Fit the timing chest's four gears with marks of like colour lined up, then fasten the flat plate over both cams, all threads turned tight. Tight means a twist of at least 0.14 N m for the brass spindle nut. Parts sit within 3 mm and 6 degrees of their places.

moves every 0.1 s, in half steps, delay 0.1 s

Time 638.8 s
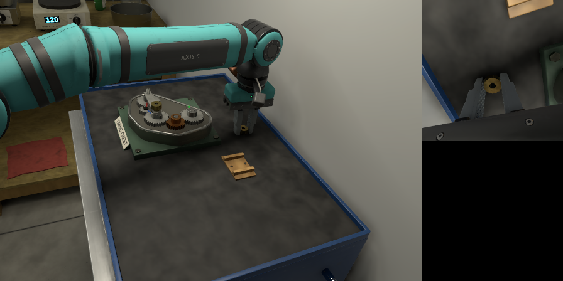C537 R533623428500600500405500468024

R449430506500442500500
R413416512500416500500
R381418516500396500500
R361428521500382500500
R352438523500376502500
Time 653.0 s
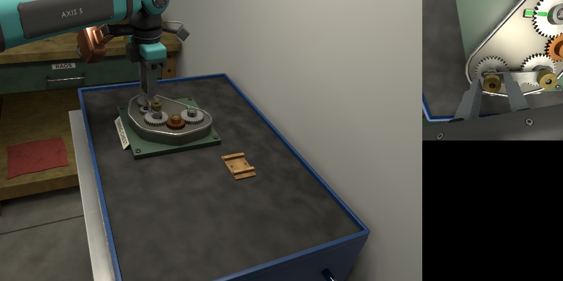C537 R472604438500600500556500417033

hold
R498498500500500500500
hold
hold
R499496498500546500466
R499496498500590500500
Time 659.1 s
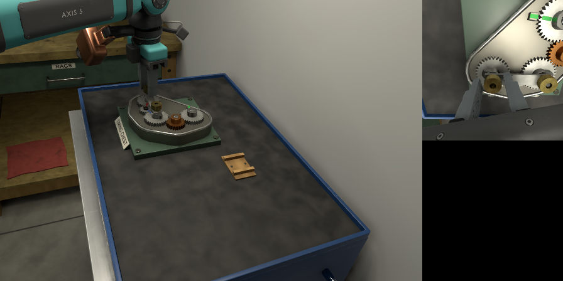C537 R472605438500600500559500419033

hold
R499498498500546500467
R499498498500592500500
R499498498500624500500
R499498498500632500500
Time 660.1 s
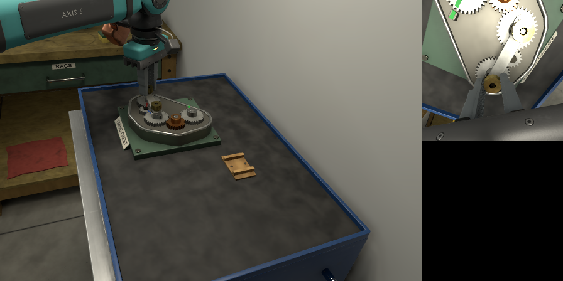C537 R472605438500600500443500418023

R499498498500634500500
R499498498500634500500
R499498498500632500500
R499498498500632500500
R499498498500632500500
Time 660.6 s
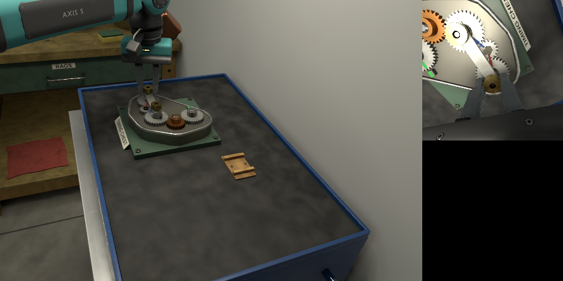C537 R472605438500600500400500505023

R499498498500632500500
R499498498500632500500
R499498498500634500500
R499498498500634500500
R499498498500632500500
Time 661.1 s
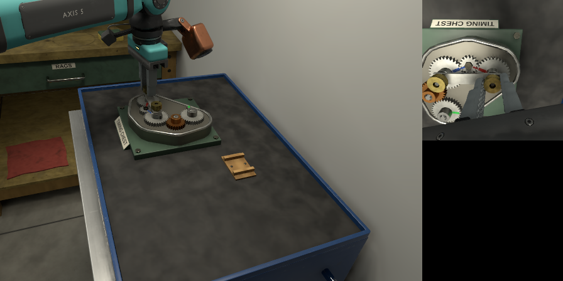C537 R472605438500600500452500587023

R499498498500632500500
R499498498500632500500
R499498498500634500500
R499498498500632500500
R499498498500632500500
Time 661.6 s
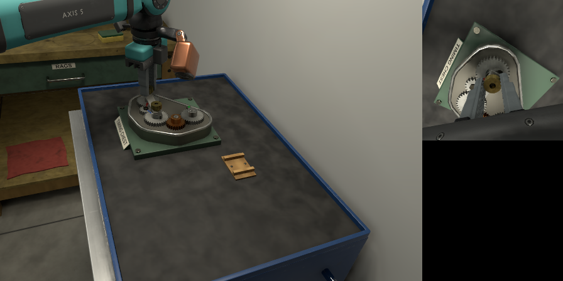C537 R472605438500600500549500587023

R499498498500632500500
R499498498500632500500
R499498498500576500500
R499498498500490500500
R499498498500414500510
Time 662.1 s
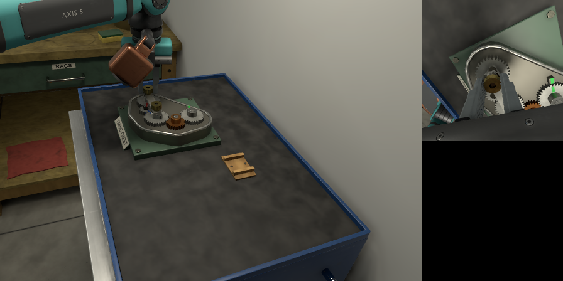C537 R472605438500600500599500512023

R499498498500378500500
R499498498500368500500
R500496498500368498500
R500496498500368498500
R499496498500368498500
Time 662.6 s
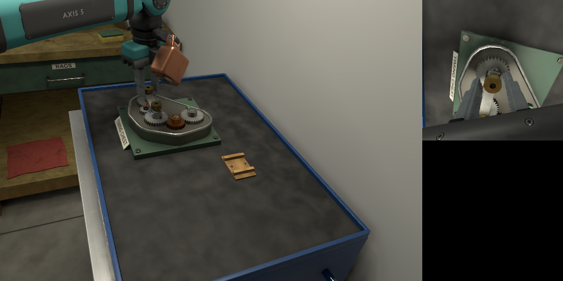C537 R472605438499600500560500580033

R499498498500366500500
R499498498500366500500
R499498498500368500500
R499498498502368500500
R499498498502368500500
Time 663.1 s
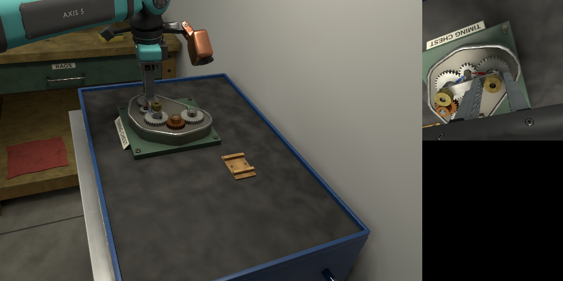C537 R472605438500600499463501593033

R499498498502368500500
R499498498500368498500
R499496498500368500500
R500496498500366500500
R500498498502366500500
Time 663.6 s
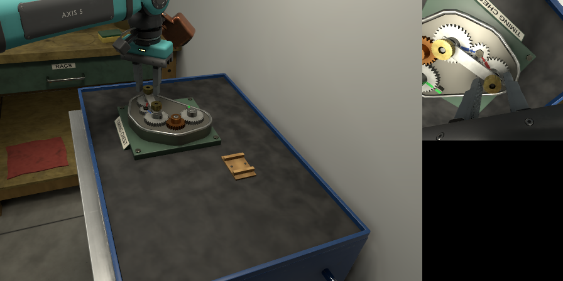C537 R472605438500600500404500528033

R500498498502368500500
R499498498500368500500
R499498498500368500500
R498498500500368500500
R499498498500368500500
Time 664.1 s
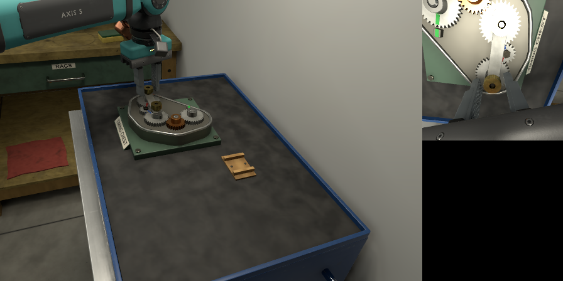C537 R472605438500600500433500426033

R500496498500368500500
R500498498498366500500
R500498498498366500500
R499498498498380500500
R499498498500422500500
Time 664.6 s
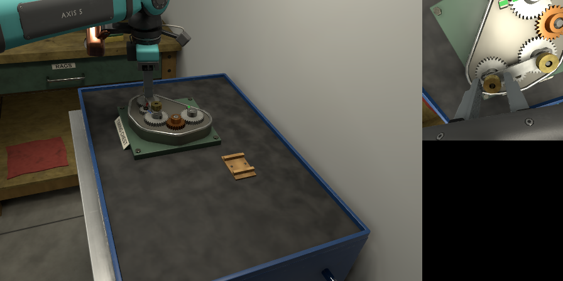C537 R472605438500600500528500404033

R499496498500464500500
hold
hold
hold
R499498498500546500467
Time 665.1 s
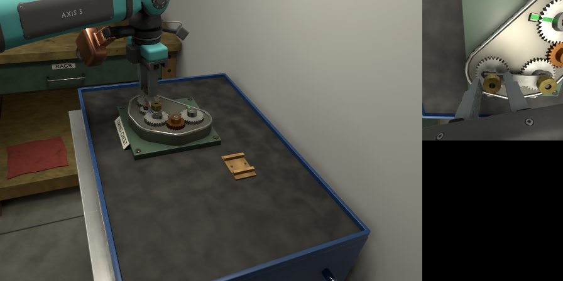C537 R472605438500600500559500419033

R499498498500590500500
R499498498500622500500
R499498498500630500500
R499498498500632500500
R499498498502632500500
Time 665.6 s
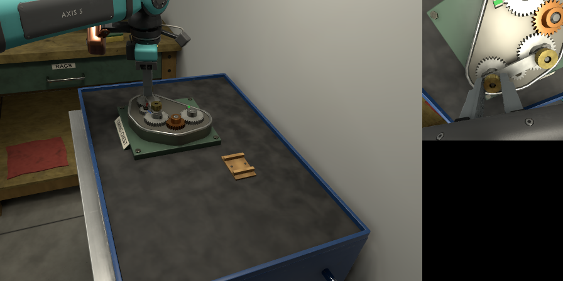C537 R472605438500600500501500400024

R499498498502632500500
R499498498502630500500
R499498498500630500500
R499498498500632500500
R499498498500632500500
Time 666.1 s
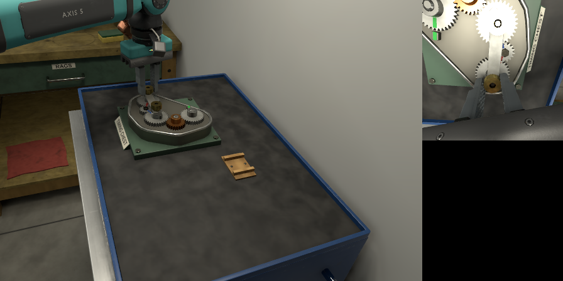C537 R472605438500600500416500445024

R499498498500632500500
R499498498500630500500
R499498498500632500500
R499498498500632500500
R499498498500632500500
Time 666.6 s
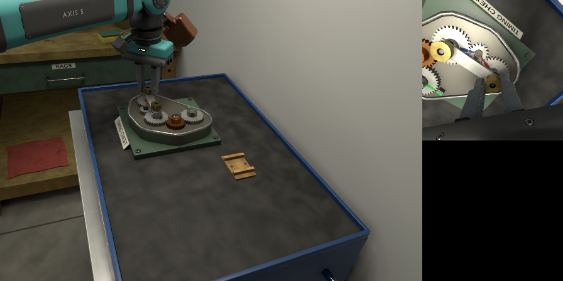C537 R472605438500600500409500542024

R499498498500630500500
R499498498500630500500
R499498498500632500500
R499498498500632500500
R499498498500632500500
